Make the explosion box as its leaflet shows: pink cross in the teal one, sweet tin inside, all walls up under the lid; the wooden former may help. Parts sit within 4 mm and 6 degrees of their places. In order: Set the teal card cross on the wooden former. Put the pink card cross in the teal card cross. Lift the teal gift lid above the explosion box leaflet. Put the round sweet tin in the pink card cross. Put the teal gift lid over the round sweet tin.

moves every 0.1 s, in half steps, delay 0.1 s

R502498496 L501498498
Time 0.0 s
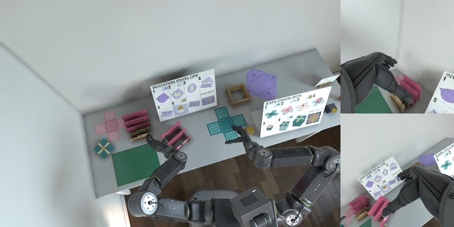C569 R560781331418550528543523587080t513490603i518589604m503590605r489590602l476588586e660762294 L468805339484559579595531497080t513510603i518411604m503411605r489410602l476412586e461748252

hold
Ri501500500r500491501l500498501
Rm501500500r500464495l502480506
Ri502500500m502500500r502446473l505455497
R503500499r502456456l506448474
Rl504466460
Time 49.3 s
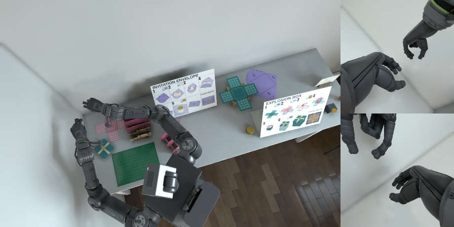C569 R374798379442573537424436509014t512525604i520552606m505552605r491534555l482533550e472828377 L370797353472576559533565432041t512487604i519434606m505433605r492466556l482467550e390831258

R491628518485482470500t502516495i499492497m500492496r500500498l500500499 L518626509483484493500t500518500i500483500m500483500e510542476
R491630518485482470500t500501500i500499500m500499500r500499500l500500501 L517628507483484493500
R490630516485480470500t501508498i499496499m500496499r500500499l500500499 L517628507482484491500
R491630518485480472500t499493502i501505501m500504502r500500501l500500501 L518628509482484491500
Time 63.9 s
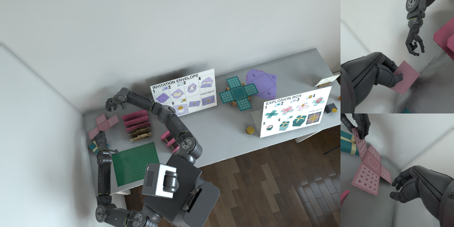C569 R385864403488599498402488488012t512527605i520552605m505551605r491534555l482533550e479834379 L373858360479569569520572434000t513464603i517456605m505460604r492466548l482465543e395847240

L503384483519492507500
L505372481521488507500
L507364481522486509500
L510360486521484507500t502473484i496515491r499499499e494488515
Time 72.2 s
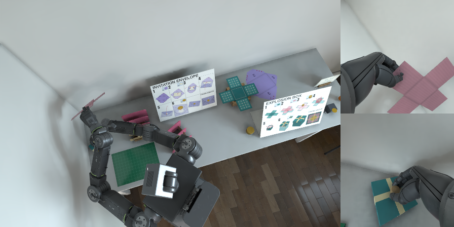C569 R359879346501591459400500497015t512524604i519551605m504554605r492534549l482533544e455837353 L379777368450553569531585457000t512465603i520457604m505459605r491464547l482464542e391818269

R504462497e496456503 L502462500e500462500
R504448497e496448499 L502452498e500452500
R504438497e496440499 L504440497e500442502
R502426498e496436501 L502428498e501434504
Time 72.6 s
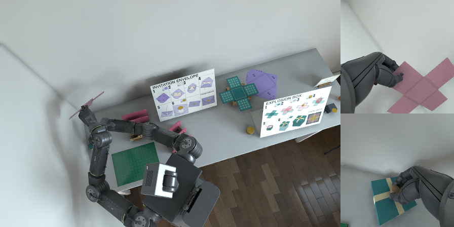C569 R359873346501591459400500497015t512524604i519551605m504554605r492535548l482534544e455830353 L379771368450553569531585457000t512465603i520457604m505459605r491464547l482464542e391810269

R502430498r500501499l500501499e496438501 L502432498e501436504
R502440498e496442499 L502440500e500444502
R504450499e495446497 L504448497e500450500
R504448499e495444497 L502448498e500450502
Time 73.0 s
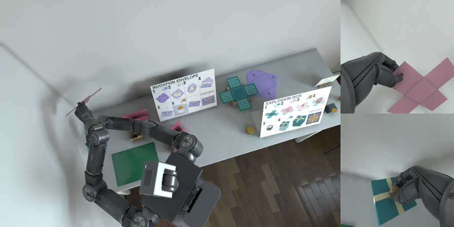C569 R359862346501591459400500497015t512524604i519551605m504554605r492535547l481535543e455820354 L379759368450553569531585457000t512465603i520457604m505459605r491464547l482464542e391800269

R504444497e495442497 L502446498e500448500
R504442497e495440497 L502442498e500444502
R504442497t501519494r500501500e495440497 L504442497e500444502
R504442499e495440497 L504442497e500444502
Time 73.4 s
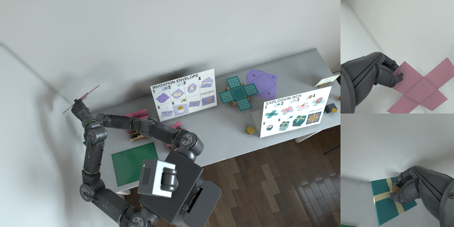C569 R359853346501591459400500497015t512524604i519551605m504553605r492536547l481535543e455811354 L379750368450553569531585457000t512465603i520457604m505459605r491464547l482464542e391791269

R504442499e495440497 L504444499e500444502
R504442497e495440497 L502444500e500444500
R504442497e495438497 L502442498e500444500
R502440498e495438497 L502440498e500442500
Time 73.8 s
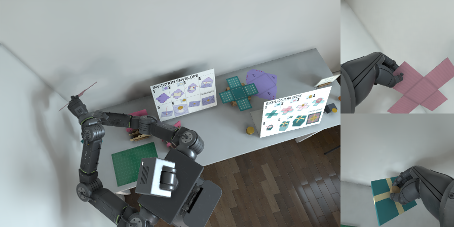C569 R359844346501591459400500497015t512524604i519551605m504553605r492536547l481535543e455802354 L379742368450553569531585457000t512465603i520457604m505459605r491464547l482464542e391782269

R502442498e493440497 L504442497e500444502
R504446497e495442497 L504448497e500448500
R504448497e495442497 L502448498e500448500
R504450499e495442495 L502452498e500452500
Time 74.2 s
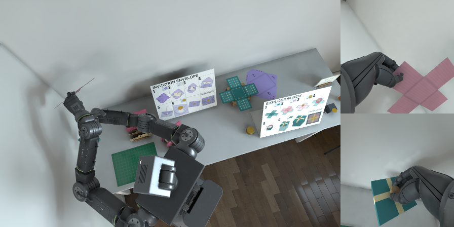C569 R359834346501591459400500497015t512524604i519551605m504553605r492536547l481535543e455793354 L379732368450553569531585457000t512465603i520457604m505459605r491464547l482464542e391773269

R504458499e493446493 L502458498e502458498
R504470497e493460493 L504472497e502470498
hold
L502494498
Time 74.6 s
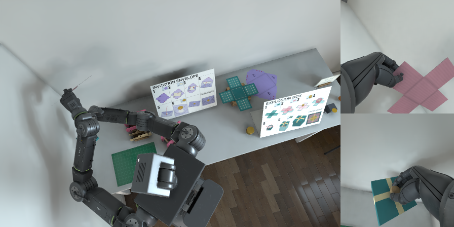C569 R359829346501591459400500497015t512524604i519551605m504553605r492536547l481535543e455786353 L379727368450553569531585457000t512465603i520457604m505459605r491464547l482464542e391767268

hold
hold
hold
R536488506 L509508494
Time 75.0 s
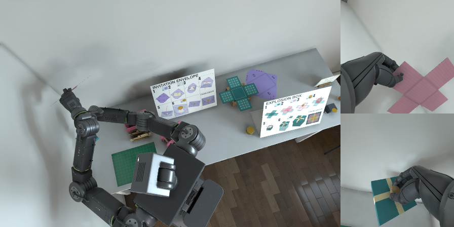C569 R359829346501591459400500497015t512524604i519551605m504553605r492536547l481535543e455786353 L379726368450553569531585457000t512465603i520457604m505459605r491464547l482464542e391767268

R569478515500502500500 L517520491498502502500
R605470523500506500500t501521493m500489495 L524532488
R626464527500506500500t501523491i499489496m500488494 L532538486498504502500
R636462528498506500500t502526489i499488495m500486493 L534546484498504502500
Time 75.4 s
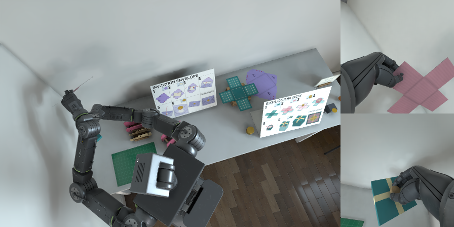C569 R369826348500592460400500499015t512524604i519551605m504553605r492536547l481535543e470795363 L381730367450553569530585456000t512465603i520457604m505459605r491464547l482464542e392771267

R640462527498506498500t502527489i498487495 L534550482497504505500
R638462527498506498500e626514560 L533552478497504505500
R638462527500506498500e629490566 L533554478497504505500
R638462527500504498500e630476563 L535554478496504503500
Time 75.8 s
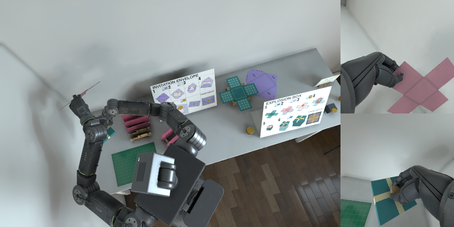C569 R392819354498592460400499503014t511524604i520550605m504553605r492536547l481535543e491799374 L387738364451553569527585454000t512465603i520457604m505459605r491464547l482464542e392778263

R638462527498504498500e631468553 L535554480496504503500
R638462527498504498500 L535554480496504503500t501475487
R638462527498506498500 L535554478498504502500
R636462528498506498500 L533550478499504504500
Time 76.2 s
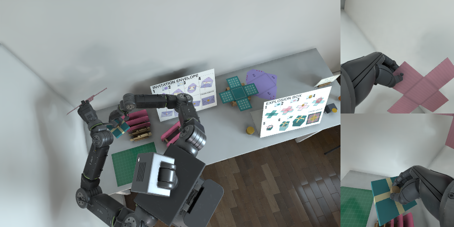C569 R417813360496592460400499508015t511524604i519551605m504553605r492536547l481535543e514793382 L393749361452553569524584452000t512465603i520457604m505459605r491464547l482464542e394784260

R636462528500506498500 L529548479499504504500e504528475
R635462528500506498500 L525542482496504503500
R630462525500506498500 L524536484498504502500
R613466522 L520530486
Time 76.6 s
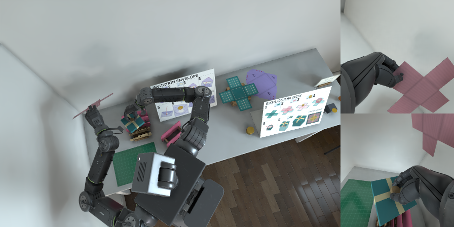C569 R439807366494591460401499512014t511524604i519550605m504553605r492536547l481535543e539778385 L398757358452553570521584450000t512465603i520457604m505459605r491464547l482464542e394789256

R588472516 L516524489498502502500
R552482507500500498500 L509516490
hold
Rt503524491i499490496m500487494
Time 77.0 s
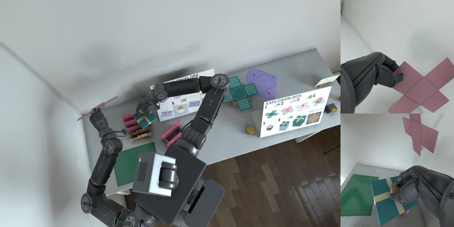C569 R451803368494592460401499513015t511524604i519550605m504553605r492536547l481535543e550751386 L400760357452553570520584450000t512465603i520457604m505459605r491464547l482464542e395791254

Rt502519493i499492497m500489495
R504498497t502519494
hold
hold
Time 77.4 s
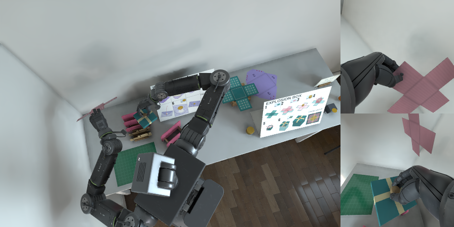C569 R450803368494591460401499513015t511524604i520550605m504553605r492536547l481535543e549750386 L400760357452553570520584450000t512465603i520457604m505459605r491464547l482464542e395791254

L501498496
hold
hold
R503498495 L501498496
hold
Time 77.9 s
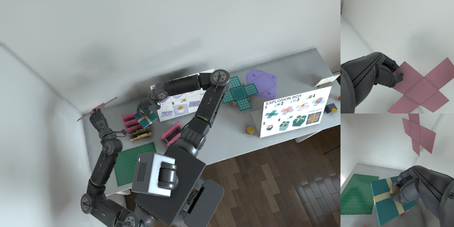C569 R450803368494591460401500513015t511524604i520550605m504553604r492536547l481535543e549749386 L400760357452553570520584450000t512465603i520457604m505459605r491464547l482464542e395791254

hold
hold
hold
B499499499
